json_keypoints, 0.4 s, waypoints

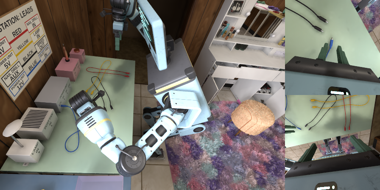R 425 -78 327, 0 0 -100, 0 -100 0, 110. L 473 241 58, -30 -29 -91, -69 72 -1, 30. Base. Camera 349 698 729, -10 -69 -72, -99 1 14
{"right": {"points": [424.6, -78.0, 446.7, 424.8, -12.9, 326.7, 424.6, -142.9, 326.6]}, "left": {"points": [509.1, 275.6, 167.1, 456.2, 258.5, 57.9, 490.4, 222.6, 58.2]}, "base": [0.0, 0.0, 0.000]}

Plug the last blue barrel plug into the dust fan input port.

{"right": {"points": [424.7, -78.0, 446.6, 424.8, -12.8, 326.7, 424.7, -142.8, 326.5]}, "left": {"points": [503.5, 267.6, 123.1, 450.6, 249.3, 14.1, 485.5, 214.0, 14.4]}, "base": [-0.1, 0.0, 0.000]}
